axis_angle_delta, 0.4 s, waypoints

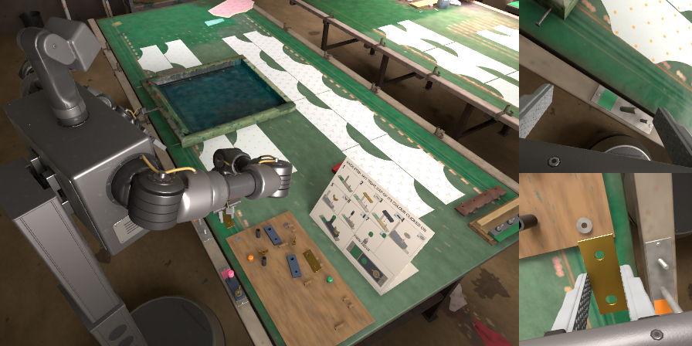R 398 -59 872, 0 0 -100, -95 30 0, 33. L 429 427 939, 50 -18 -85, 0 -98 20, 110. Base. Camera -140 -758 1960, 51 50 -70, 69 -72 -1

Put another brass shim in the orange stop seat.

right position: -6.0 7.9 -0.6; rotation: 0.26 0.38 -0.89 0.1; gripper: 0.0
left position: 0.0 0.0 0.0
base: 0.0 0.0 0.0
